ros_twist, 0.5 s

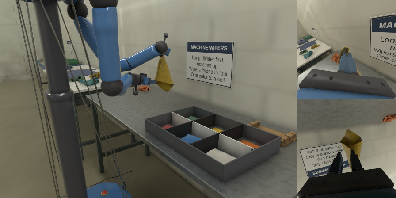R 486 92 203, 92 30 -26, -31 95 0, 28. L 618 132 392, 62 76 -19, 65 -64 -41, 2. Base. Camera -270 -1125 512, 49 82 -29, 85 -52 -5

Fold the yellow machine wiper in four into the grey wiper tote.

right_twist: {linear: {x: 0.012, y: 0.012, z: 0.009}, angular: {x: 0.03, y: -0.07, z: -0.05}}
right_gripper: {position: 0.028}
left_twist: {linear: {x: 0.021, y: -0.014, z: 0.002}, angular: {x: 0.07, y: 0.03, z: 0.14}}
left_gripper: {position: 0.000}
cmd_vel: {linear: {x: 0.000, y: 0.000}, angular: {z: 0.000}}
